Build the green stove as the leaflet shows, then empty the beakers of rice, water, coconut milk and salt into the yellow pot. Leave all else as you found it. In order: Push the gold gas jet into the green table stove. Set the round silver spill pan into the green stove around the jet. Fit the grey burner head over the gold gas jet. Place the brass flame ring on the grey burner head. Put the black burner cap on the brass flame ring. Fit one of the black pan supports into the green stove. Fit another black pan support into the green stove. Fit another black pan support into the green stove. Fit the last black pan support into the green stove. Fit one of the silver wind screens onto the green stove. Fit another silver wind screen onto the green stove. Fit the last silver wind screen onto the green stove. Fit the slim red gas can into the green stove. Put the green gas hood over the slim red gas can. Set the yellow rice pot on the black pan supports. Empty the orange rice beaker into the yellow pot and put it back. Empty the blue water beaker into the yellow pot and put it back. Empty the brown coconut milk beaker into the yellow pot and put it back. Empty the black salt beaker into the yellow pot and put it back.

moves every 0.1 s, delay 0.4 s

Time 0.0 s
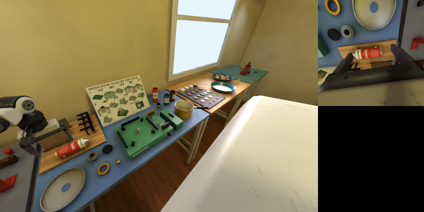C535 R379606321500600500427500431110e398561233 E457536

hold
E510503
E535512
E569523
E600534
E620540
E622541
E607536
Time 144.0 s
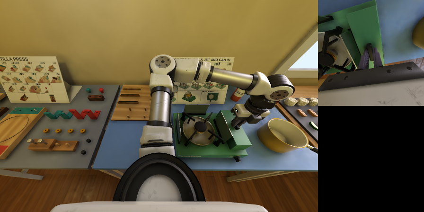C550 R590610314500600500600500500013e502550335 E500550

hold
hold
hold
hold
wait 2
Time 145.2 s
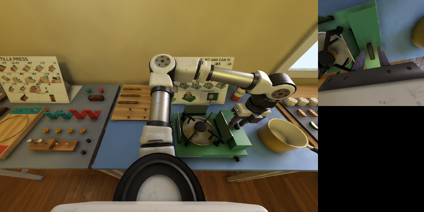C550 R590607314500600500600500500036e502550335 E500550

R567508509501521500500e563513485
R565513510501520500500
R558515508501518500500
R547516507501515499500
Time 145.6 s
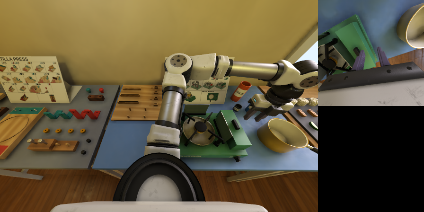C550 R607599317500600499597500478036e515548333 E500550

R528515504501509499500
R510512502
R501507502
hold
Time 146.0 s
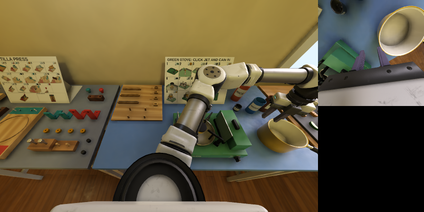C550 R632604320499600499588501452036e541554325 E500550

R500501500
hold
hold
hold
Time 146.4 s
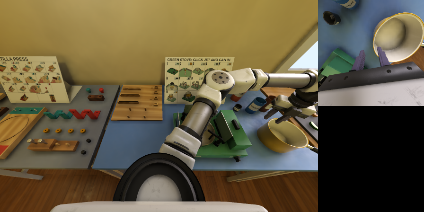C550 R637608321500600500585500447036e547557322 E500550

R501511494500498500500
R503522489500497500500
R503528490500498500500
R501528496
R500527499
R500523500
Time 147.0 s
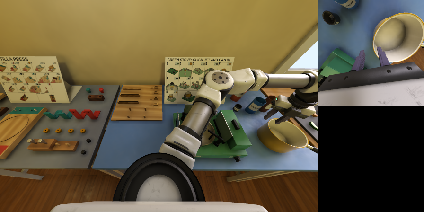C550 R637610320500600500586500448036e547558322 E500550

R500514499
hold
hold
R500500501
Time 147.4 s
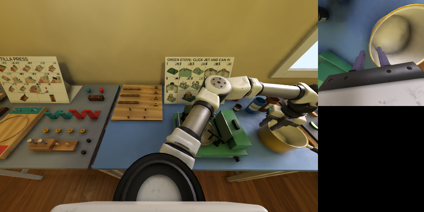C550 R638622318500600500587500450036e548563322 E500550

R500500501500499500464
R500500500
hold
hold
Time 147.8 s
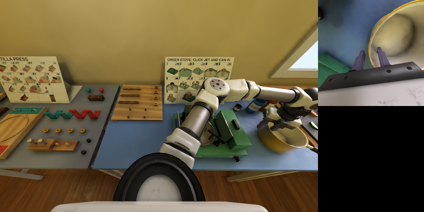C550 R638625318500600500587500450036e548565323 E500550

hold
hold
hold
hold
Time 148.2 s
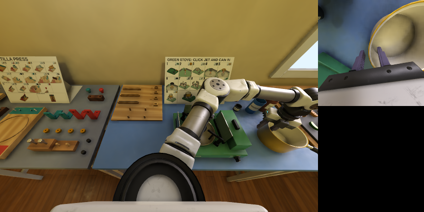C550 R638625318500600500587500451034e548565323 E500550

hold
hold
R499495500
R497487500501502502500
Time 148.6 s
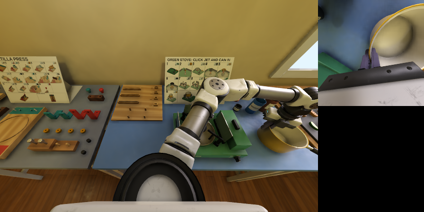C550 R638625318501600499587499451005e548565323 E500550

R486474502500505501500
R474461504499507498500
R464452506499509497500
R460449506498510497500
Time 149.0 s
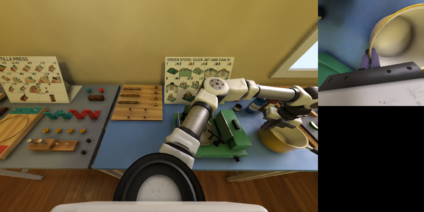C550 R638624318499600500587501451005e547565323 E500550

R458449506498510498500
R457450507498510498500
R455453507499511498500e456483509
R451457507499511499500e453487508
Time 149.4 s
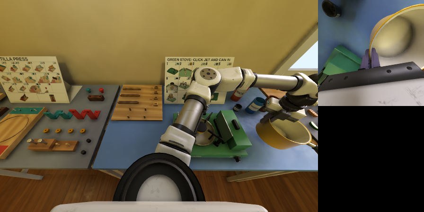C550 R626608320499600501580501441005e539557326 E500550

R447464507498511499500
R443470508498511499500
R440479509498511498500
R438487509498511498500
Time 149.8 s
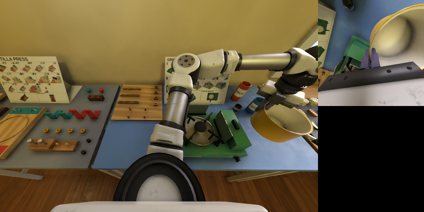C550 R607589322500600500570500428005e521548331 E500550

R437496509498510499500e434501495
R437503509498510499500e434505491
R438511509498511499500e435509487
R440517508497511499500e437508482
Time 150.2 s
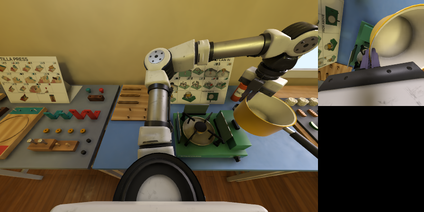C550 R583579326501600500557499418005e499544333 E500550

R448520507497509499500e446512482
R460521505498507499500e459518486
R478518502498504499500
R492512500
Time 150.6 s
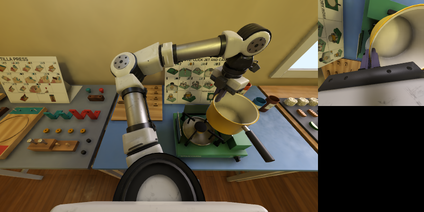C550 R557583330500600499542499409005e473546330 E500550

R500505499
hold
R500498499
R500498499497501499500
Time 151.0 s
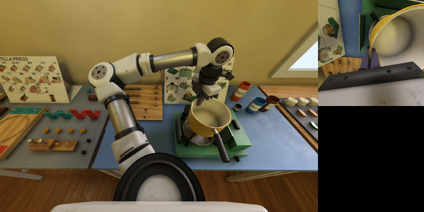C550 R543591332501600498534498406005e455552324 E500550

hold
hold
hold
hold
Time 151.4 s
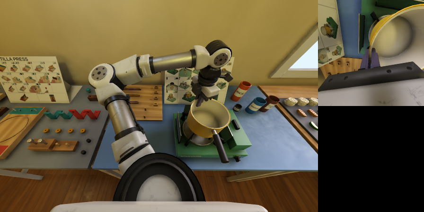C550 R543592332501600498534498406005e455553324 E500550

R500498499
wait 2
R500499499497499500500
R499501499
R499504499
R500505499
R500504499
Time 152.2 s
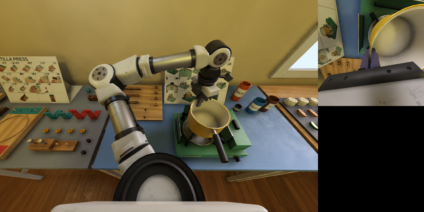C550 R543592332501600497534497406005e455553324 E500550

R500502499
hold
R500499500
hold
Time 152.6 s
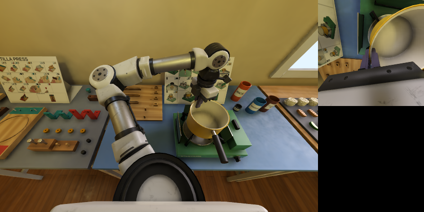C550 R543595332501600496534496406005e455554324 E500550

hold
R500500499500500500540
R500500499500500500540
R500499499499500499540
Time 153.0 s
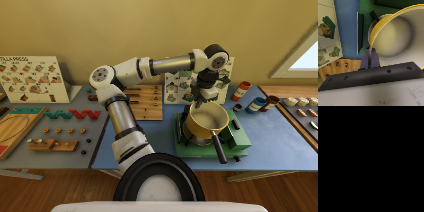C550 R543595332501600496534496406005e454555324 E500550

R500498499499500499540
R500498499499500500540
R500500500499500500540
R500501500499500500540
